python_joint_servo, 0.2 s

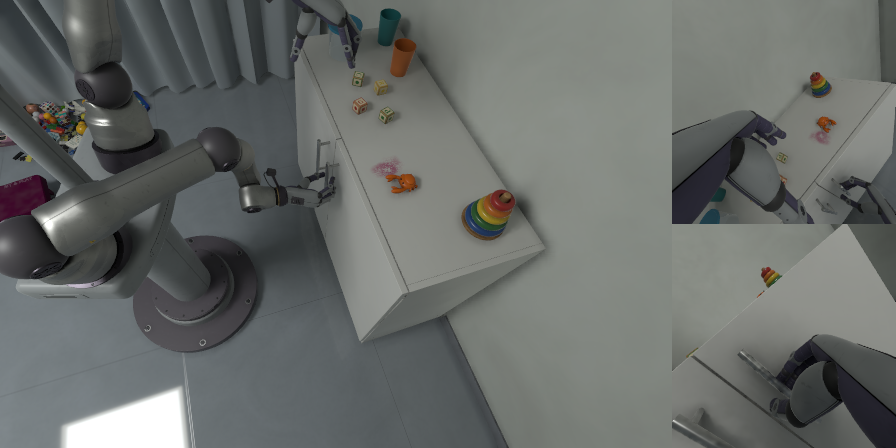R joints -38 98 85 26 -80 66, 562 179 670, 60 78 -18, 79 -61 0, 20, tips 17 33 137, 24 70 138, 6 69 138, -13 68 134. L joints -22 13 102 -44 43 43, 533 197 1090, 0 0 -100, -100 0 0, 106, tips 17 12 136, 28 -115 137, 5 -116 138, -18 -116 134. Camera 510 -462 1551, 8 47 -88, 100 -2 8
right.servo_j([-0.659, 1.715, 1.483, 0.458, -1.398, 1.144])
right.gripper.move(0.020)
right.move_thumb(0.017, 0.033, 0.137)
right.move_index(0.024, 0.070, 0.138)
right.move_middle(0.006, 0.069, 0.138)
right.move_ring(-0.013, 0.068, 0.134)
left.servo_j([-0.382, 0.228, 1.780, -0.776, 0.750, 0.743])
left.gripper.move(0.106)
left.move_thumb(0.017, 0.012, 0.136)
left.move_index(0.028, -0.115, 0.137)
left.move_middle(0.005, -0.116, 0.138)
left.move_ring(-0.018, -0.116, 0.134)

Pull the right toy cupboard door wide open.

right.servo_j([-0.660, 1.718, 1.473, 0.459, -1.391, 1.139])
right.gripper.move(0.013)
right.move_thumb(0.017, 0.037, 0.137)
right.move_index(0.024, 0.066, 0.138)
right.move_middle(0.005, 0.064, 0.138)
right.move_ring(-0.012, 0.062, 0.134)
